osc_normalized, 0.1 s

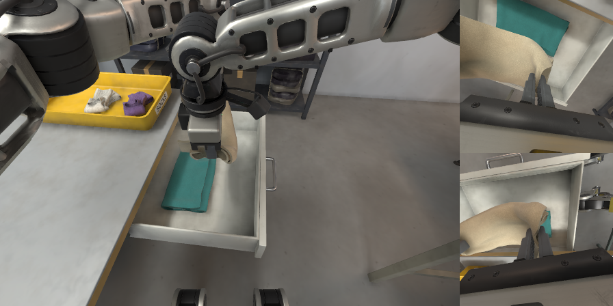R 394 37 856, 10 0 -99, -99 0 -10, 9. L 566 39 857, -10 0 -100, 100 1 -10, 6. Base. Head 0 49. Camera 118 0 1160, 66 0 -75, 0 -100 0

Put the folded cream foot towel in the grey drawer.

[0.000, 0.000, 0.000, 0.000, 0.000, 0.000, 0.89, 0.000, 0.000, 0.000, 0.000, 0.000, 0.000, 0.88, 0.000, 0.000, -0.044, 0.000, 0.000]
